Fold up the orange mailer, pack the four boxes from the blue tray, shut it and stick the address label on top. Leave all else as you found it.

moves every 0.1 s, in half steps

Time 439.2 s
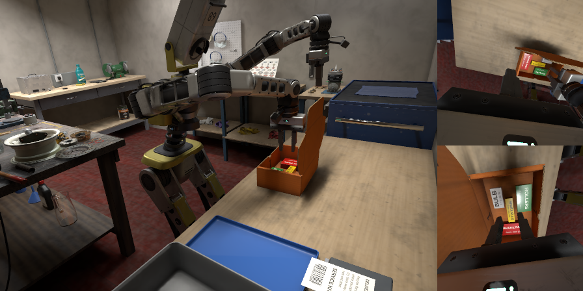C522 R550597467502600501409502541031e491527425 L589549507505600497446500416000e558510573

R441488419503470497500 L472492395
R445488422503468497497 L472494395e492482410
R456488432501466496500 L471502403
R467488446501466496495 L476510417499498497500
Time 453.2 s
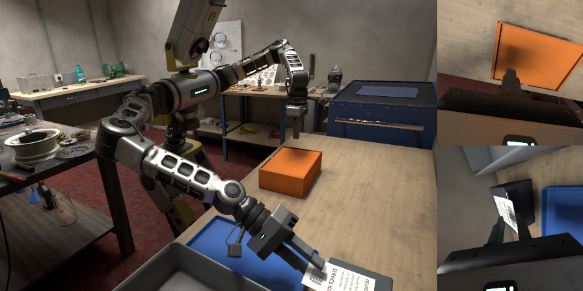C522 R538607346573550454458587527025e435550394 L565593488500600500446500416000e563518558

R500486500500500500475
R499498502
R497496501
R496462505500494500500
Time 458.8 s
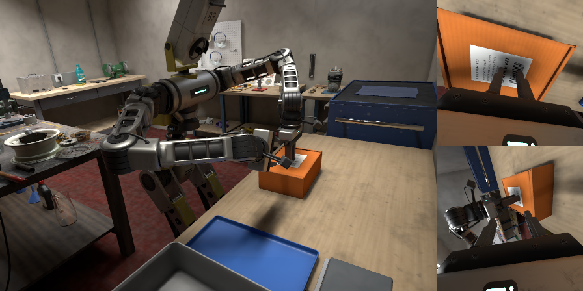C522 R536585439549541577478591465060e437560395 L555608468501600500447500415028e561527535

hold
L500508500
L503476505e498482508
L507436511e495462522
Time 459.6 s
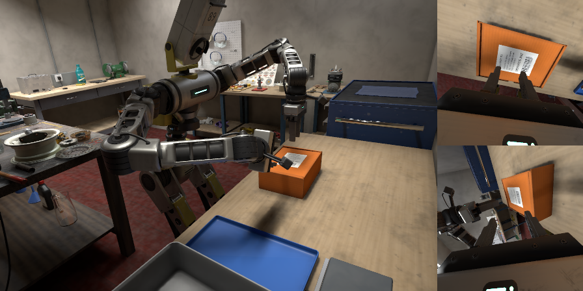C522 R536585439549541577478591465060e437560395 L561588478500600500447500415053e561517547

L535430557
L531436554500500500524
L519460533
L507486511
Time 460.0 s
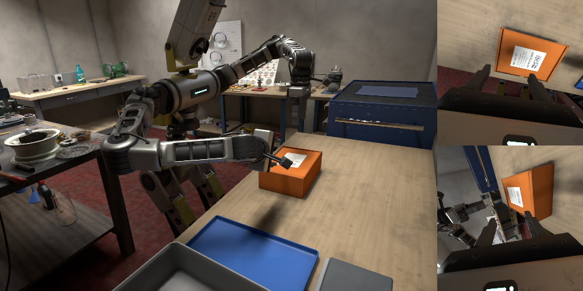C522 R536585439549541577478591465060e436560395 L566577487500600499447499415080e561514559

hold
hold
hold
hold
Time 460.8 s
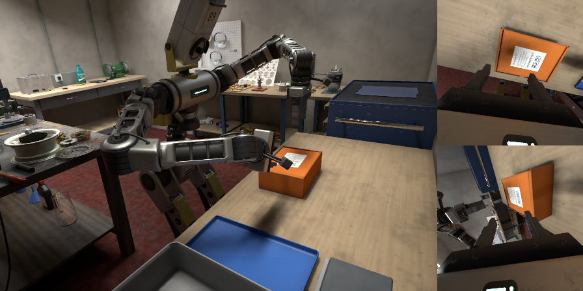C522 R536585439549541577478591465060e437560395 L567577487500600500447500415080e561513558

done
